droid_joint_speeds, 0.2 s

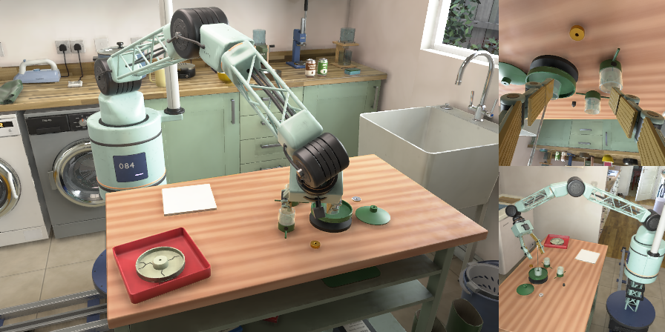R joints -20 66 54 29 93 37, 798 458 118, -62 29 -73, -41 -91 -1, 98. Torso joints 164. Camera 1646 1 703, -85 28 -44, 31 95 0

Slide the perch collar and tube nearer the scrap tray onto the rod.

[0.19, -0.06, 0.16, -0.11, 0.00, -0.19, 0.57, 0.000]
